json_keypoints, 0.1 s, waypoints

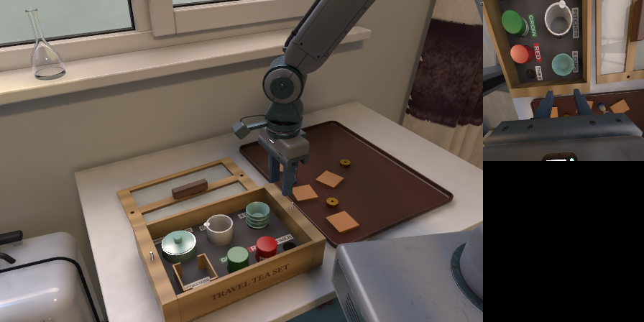R 384 259 123, 0 -1 -100, 94 33 0, 40. Base. Camera -236 413 594, 83 -10 -55, -12 -99 -1
{"arm": {"points": [383.7, 260.2, 243.0, 355.4, 249.5, 123.1, 411.7, 269.4, 122.9]}, "base": [0.0, 0.0, 0.000]}

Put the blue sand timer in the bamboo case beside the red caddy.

{"arm": {"points": [478.1, 218.4, 233.1, 450.6, 208.5, 112.9, 506.9, 228.3, 113.2]}, "base": [-0.2, 0.0, 0.000]}
